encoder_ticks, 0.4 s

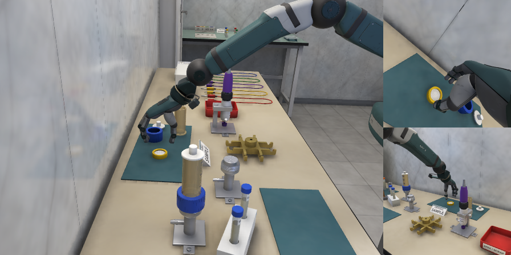R joints -3 55 72 16 0, 778 47 64, 0 0 -100, 100 4 0, 60, tips 15 9 124, 22 84 125, 4 84 125. Torso joints 588. Base. Camera 591 935 514, 9 -91 -41, -99 -12 4
2019,2674,2865,2231,2048,60,15,9,124,22,84,125,4,84,125,588,0,0,2048

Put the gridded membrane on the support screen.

2020,2684,2864,2223,2048,61,15,9,124,21,85,125,4,85,125,588,0,0,2048
